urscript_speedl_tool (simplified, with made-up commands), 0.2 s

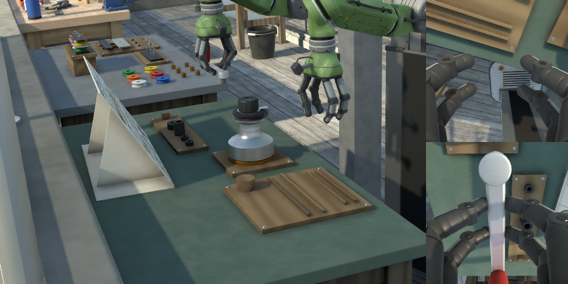R -25 462 1843, 0 100 0, -94 0 -33, 11, tips 19 -14 145, 18 13 145, -18 13 145, -18 -14 145. L 223 518 1573, 0 100 0, -56 0 83, 46, tips 19 31 147, 18 -31 147, -18 -31 147, -18 32 147. Base. Camera 686, -3 34 94, 100 7 0

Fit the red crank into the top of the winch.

right: speedl(in_tool([0.204, -0.069, -0.017, 0.00, 0.00, 0.00]), a=5)
right: rq_move(255)
right: set_thumb([0.000, 0.000, 0.000])
right: set_index([0.000, 0.000, 0.000])
right: set_middle([0.000, 0.000, 0.000])
right: set_ring([0.000, 0.000, 0.000])
left: speedl(in_tool([0.000, -0.002, 0.000, 0.00, 0.00, 0.00]), a=5)
left: rq_move(161)
left: set_thumb([0.000, 0.000, 0.000])
left: set_index([0.000, 0.000, 0.000])
left: set_middle([0.000, 0.000, 0.000])
left: set_ring([0.000, 0.000, 0.000])
set_base([0.000, 0.000, 0.00])
